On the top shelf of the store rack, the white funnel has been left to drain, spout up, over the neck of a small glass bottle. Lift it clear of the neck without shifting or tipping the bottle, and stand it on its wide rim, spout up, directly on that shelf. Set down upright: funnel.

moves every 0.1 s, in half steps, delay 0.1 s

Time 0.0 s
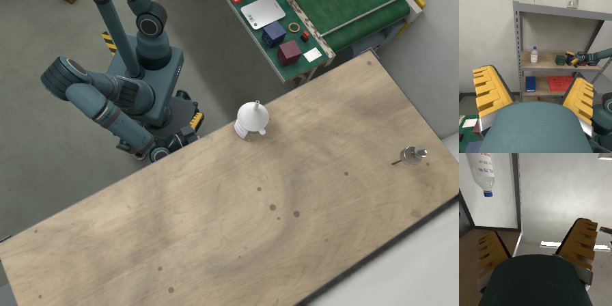C573 R496750344588507547452521585087e396696357 L506701486543507410410508457087e402700512

hold
R500496500496500500500
R502488499489498500500
R504474499477496500500
R506458498462494501500
R506444498451492501500
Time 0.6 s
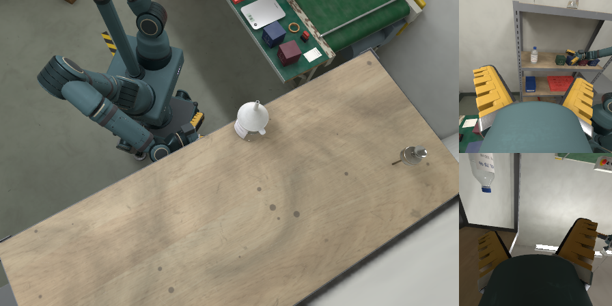C573 R497746344587513548451532581087e393696358 L506701485543507410410508457087e402700512

R506434500443492502500
R506426500439494501500
R506424500441496501500
R504420500440496499500
R505420502441496501500
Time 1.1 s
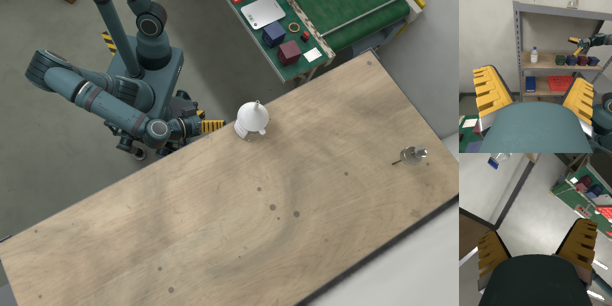C573 R499726344584539539446568549087e384697363 L506701486543507410410508457087e402700512

R505418502439498501500
R503414503437498502500
R501414502437498504500
R501416502440500505500
R501416502439498508500
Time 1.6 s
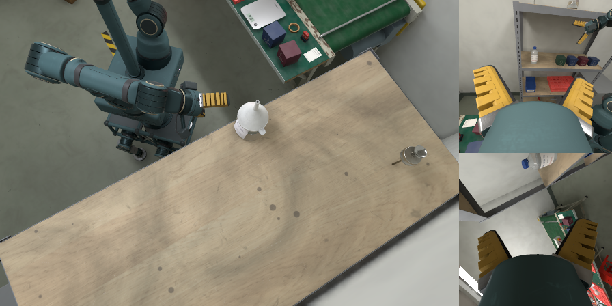C573 R499703344582556512443582502087e382695368 L506701486543507410410508457087e402700512

R501420502440498511500
R499418503438498512500
R496422501441496513500
R496428500442496517500
R496430500441496520500
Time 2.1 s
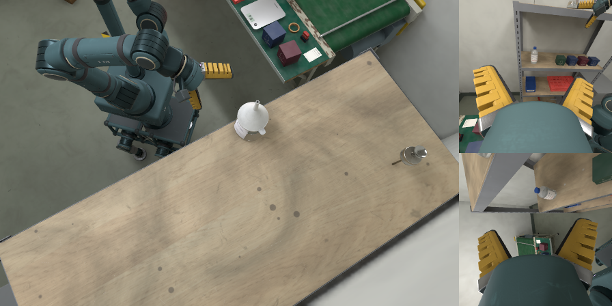C573 R499681345575563481436564458087e390693370 L506701486543507410410508457087e402700512

R496434500442494521500
R494436500443494523500
R493444498447494524500
R493452498451494524500
R495466498463496520500
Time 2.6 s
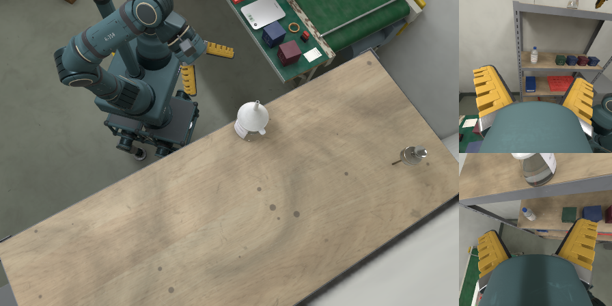C573 R497664345564560452430519431087e403693365 L506701486543507410410508457087e402700512

R497478499475498513500
R498490501488500507500
R500496500493500505500
hold
R500498500
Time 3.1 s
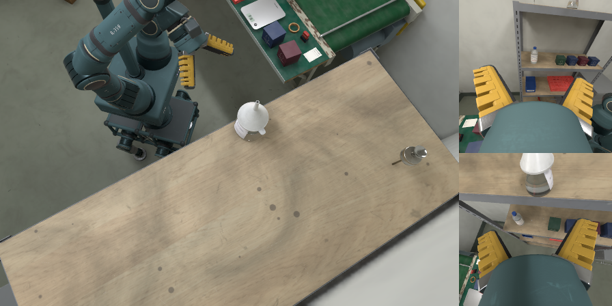C573 R496659345559557443431500428087e410693363 L506701486543507410410508457087e402700512

hold
hold
hold
R502496499 L500496500
R502484499e500484500 L500484500e500484500
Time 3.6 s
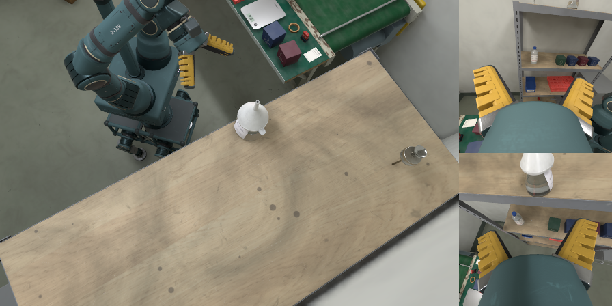C573 R496659345559557443431500428087e411693363 L506701486543507410410508457087e402700512

R500470500e496466501 L500468500e500466500
R498456501e504458499 L500456500e500458500
R500450500e514460497 L500450500e500460500
R502452499e512460498 L500452500e500458500
R502456499e504460500 L500458500e500458500
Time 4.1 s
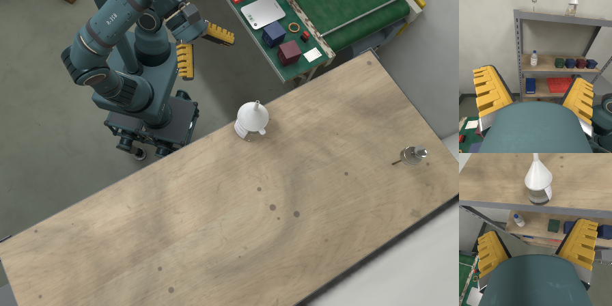C573 R496648345559557443431500428087e413685363 L506690486543507410410508457087e402692512

R498462501e496460501 L500462500e500460500
R498462501e496460501 L500462500e500460500
R500460500e500460500 L500460500e500460500
R502462499e500460500 L500462500e500460500
R500472500e487460500 L500472500e498462501
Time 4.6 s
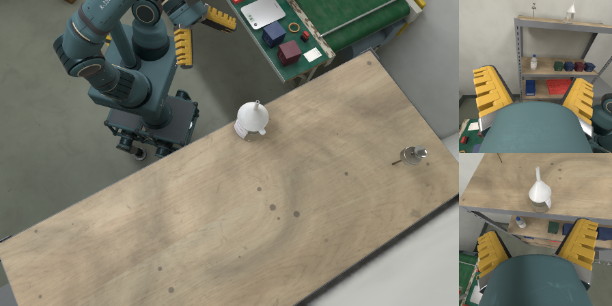C573 R496637345559557443431500428087e413674363 L506679486543507410410508457087e402681512

R498484501e482470502 L500484500e498472501
hold
hold
hold
hold
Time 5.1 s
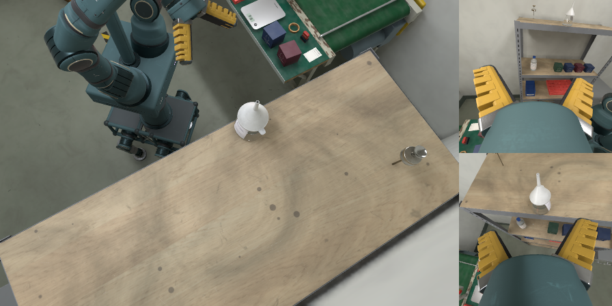C573 R496635345559557443431500428087e410668363 L506676486543507410410508457087e402675512

R504500492
R509504484500496500493
R521510469500492500500
R526516456500490500486
R534520443499486498500
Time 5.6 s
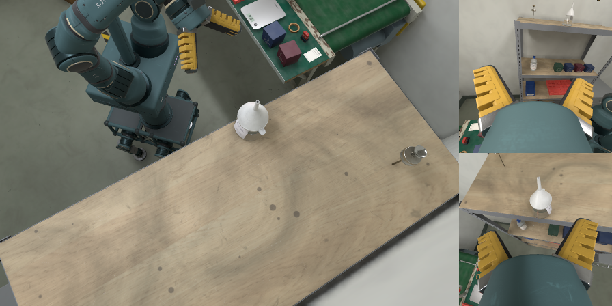C573 R499636340561557446434500425085e411669363 L506676486543507410410508457087e402675512

R538522437497484499491
R537520439497486499500
R531516450499488498497
R521510469499492498500
R510506481499494498500
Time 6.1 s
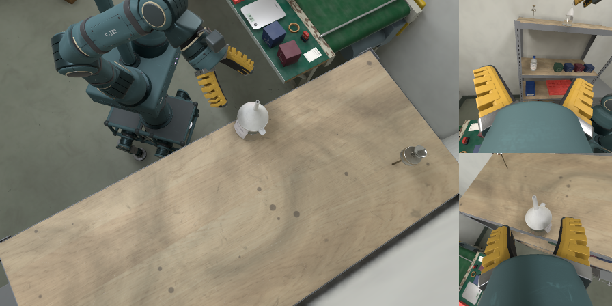C573 R508641325568556453443500418067e413670360 L506676486543507410410508457087e402675512

R506502493
R503502497
hold
hold
hold
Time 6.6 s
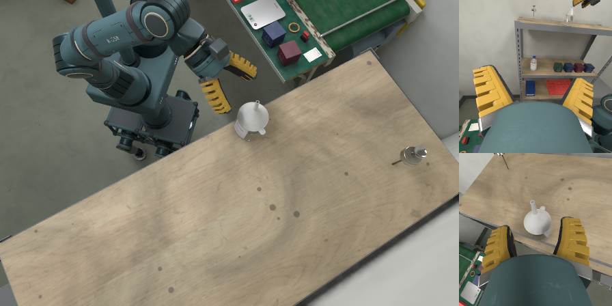C573 R510642323569556454445500417067e413670359 L506676486543507410410508457087e402675512

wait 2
R505500496500500500494
R512500491500500500475
R522500485
R531500480500500500464
R534500477
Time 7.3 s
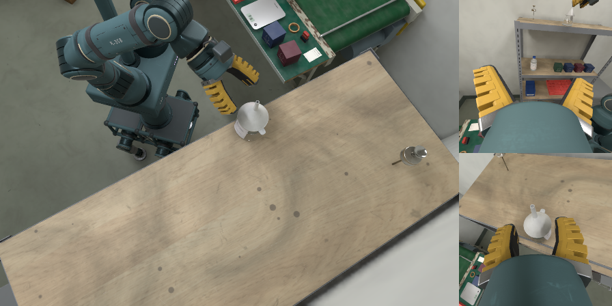C573 R512642321569556454445500417046e417671357 L506676486543507410410508457087e402675512

R532500477499500498494
R522500485
R514500491
hold
hold
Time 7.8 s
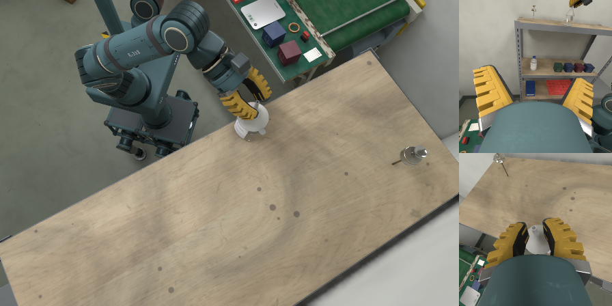C573 R519642317570555454445500417026e427674354 L506676486543507410410508457087e402675512

R500498500500500500480
hold
hold
hold
hold
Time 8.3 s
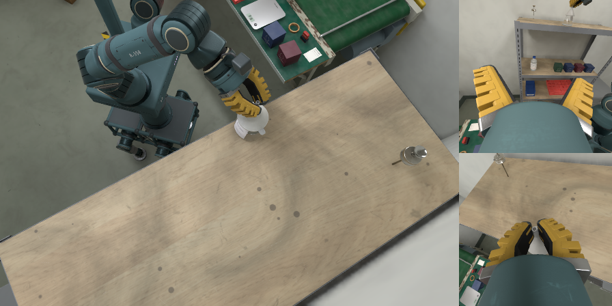C573 R519642317570555454445500417008e427674354 L506676486543507410410508457087e402675512

R499496498497500499500
R500488500497500497500
R498476501496500495500
R497468503495500493500
R497464503495500493500
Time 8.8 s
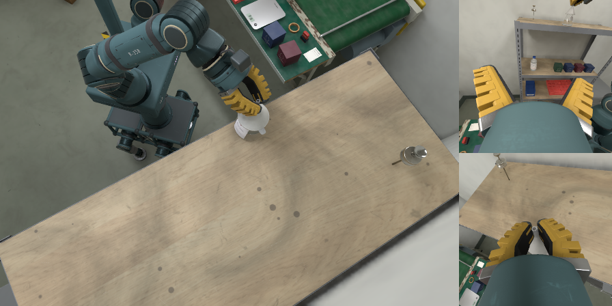C573 R519639317571553453445500417008e428674355 L506676486543507410410508457087e402675512

R497464503497500492500
R496474501498500494500
R498484501497502497500
hold
R500496500
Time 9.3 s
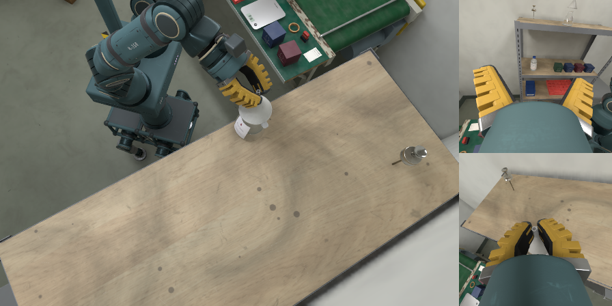C573 R518632317573548452445500417008e433675357 L506676486543507410410508457087e402675512

hold
hold
R495502491
R485500482501502502500
R470500466503504503500
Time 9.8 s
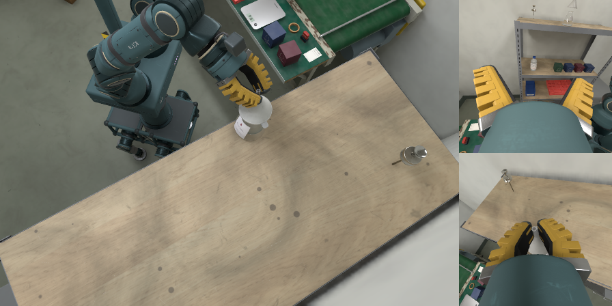C573 R518631317573547451444500417008e433675357 L506676486543507410410508457087e402675512

R461502453504506505500
R449508436504508505500
R445518433505508507500
R450534440504506505500
R463554456504504505500
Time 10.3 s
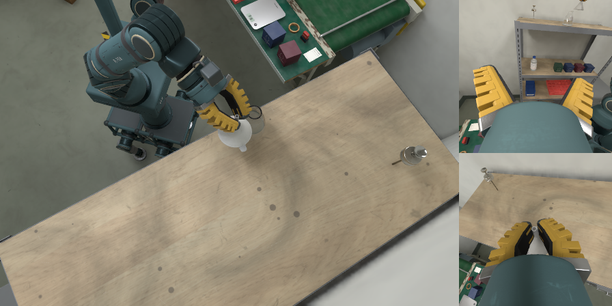C573 R508632305569551449440500420008e430675354 L506676486543507410410507457087e402675512

R476570477
R490578491501502502500
R497574499
R500556500
R499538498
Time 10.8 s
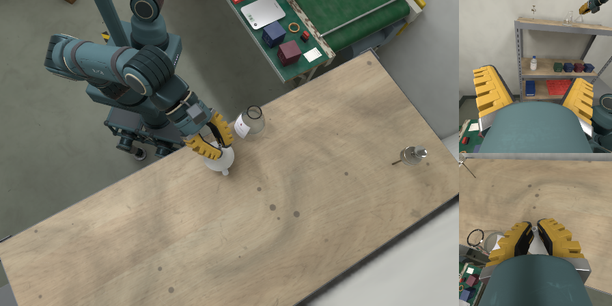C573 R501651296565554447437500422008e408670358 L506676486543507410410508457087e402675512

R499522498
R501514502
R501512502
hold
hold
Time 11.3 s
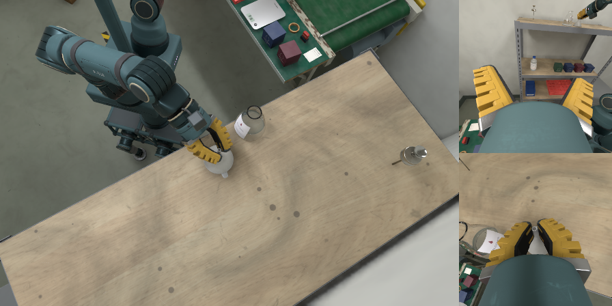C573 R501657296566554447438500422008e405669362 L506676486543507410410508457087e402675512

hold
R501506497502500499523
hold
R501506497501500502500
hold
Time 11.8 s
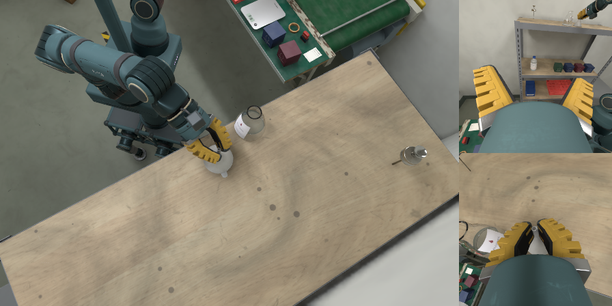C573 R501657296566554448438501422008e405669362 L506676486543507410410508457087e402675512

hold
hold
R499498503500500500503
R494496507
R487494511501500502512
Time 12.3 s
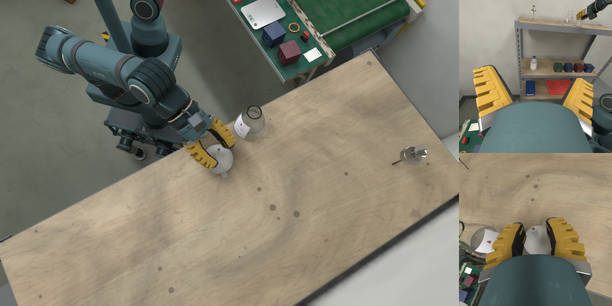C573 R501658296565555448438500422036e405669362 L506676486543507410410508457087e402675512

R472488523503500503500
R459482534506500504519
R446476543507500508500
R437474549506500511516
R443474547505500509500
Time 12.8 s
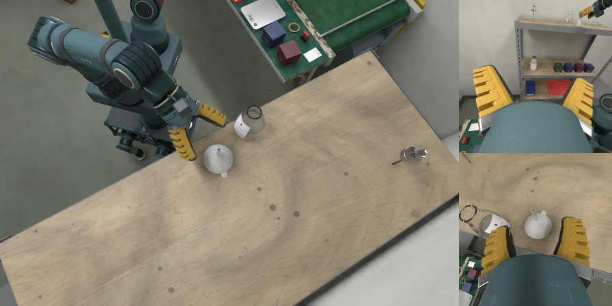C573 R492654303563559450438501422069e400668368 L506676486543507410410508457087e402675512

R453480539507500506505
R468488524504500505500
R482492515503500503500
R492496507
hold
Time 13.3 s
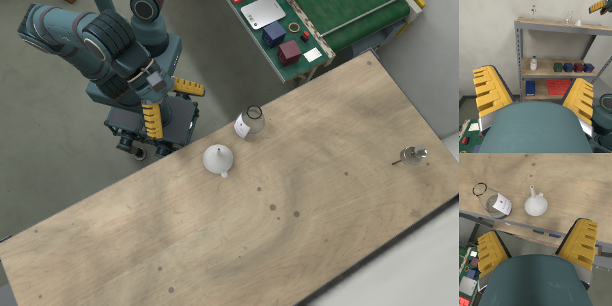C573 R481649312560564452438500422087e394667374 L506676486543507410410508457087e402675512

hold
hold
hold
hold
hold
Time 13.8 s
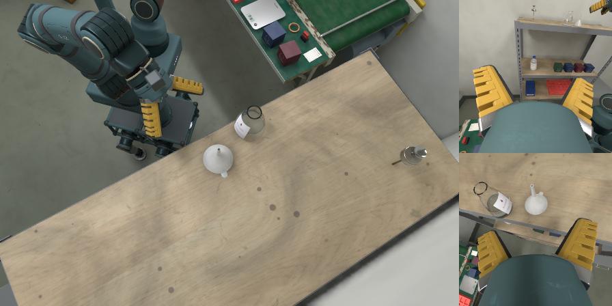C573 R481649313560564452438501422087e394667374 L506676486543507410410508457087e402675512

hold
hold
hold
hold
hold
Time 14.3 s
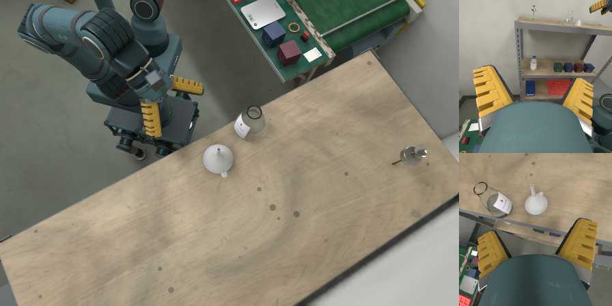C573 R481649313560564452437501422087e394667374 L506676486543507410410508457087e402675512

done
